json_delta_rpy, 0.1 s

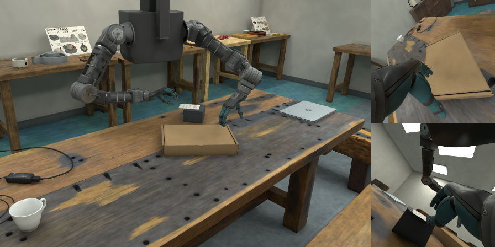R 137 55 108, 59 64 -50, 34 37 87, 26, tips 15 26 124, 21 67 125, 4 67 126, -13 68 121. L 592 93 138, 0 14 -99, 11 98 14, 96, tips 15 10 124, 21 -104 125, 5 -104 125, -12 -105 121. Base. Camera 1699 -916 711, -77 52 -38, 55 83 3

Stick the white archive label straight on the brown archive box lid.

{"right": {"position": {"x": 5.3, "y": 5.6, "z": -5.9}, "grip": 0.17}}
